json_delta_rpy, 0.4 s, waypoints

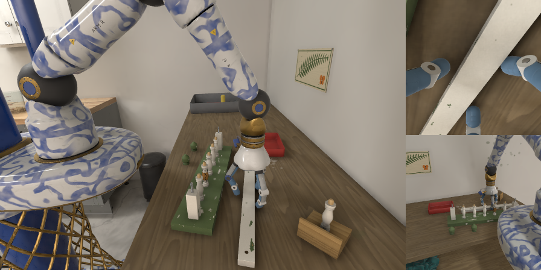R 540 -2 20, 0 -1 -100, 98 -19 0, 66, tips 0 -36 147, 35 21 146, -40 23 147. Base. Camera 448 -472 391, -6 92 -38, 100 4 -6

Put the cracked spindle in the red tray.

{"arm": {"position": {"x": -30.4, "y": 8.7, "z": 80.0}, "rotation": {"roll": 0.1, "pitch": -0.4, "yaw": 0.1}, "grip": 0.25, "thumb": {"thumb_x": 0.0, "thumb_y": 11.8, "thumb_z": 0.0}, "index": {"index_x": -12.6, "index_y": -7.7, "index_z": 0.0}, "middle": {"middle_x": 16.9, "middle_y": -9.4, "middle_z": 0.1}}, "base": {"forward": 0.2, "left": -0.5, "turn_left": 0.0}}
